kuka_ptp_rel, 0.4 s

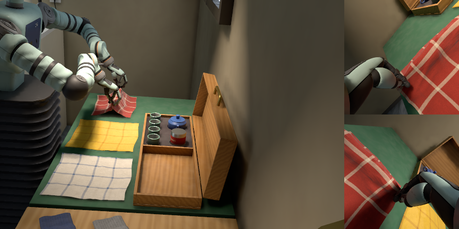R joints 65 22 -74 111 65 -123 136, 418 26 843, 0 0 -100, 100 -2 0, 0, tips 9 46 99, 17 32 101, 3 56 104. L joints 42 71 -58 131 51 -83 100, 424 229 844, 0 0 -100, -100 3 0, 0, tips 8 -45 102, 17 -32 101, 3 -54 104. Torso joints 239. Base. Camera 621 -1540 1483, 4 92 -40, 100 -1 8

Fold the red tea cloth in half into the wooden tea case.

R: PTP_REL {A1 3.39, A2 0.78, A3 2.57, A4 3.00, A5 7.84, A6 -5.74, A7 3.70}
L: PTP_REL {A1 3.39, A2 2.84, A3 2.24, A4 3.16, A5 6.95, A6 -2.98, A7 0.80}
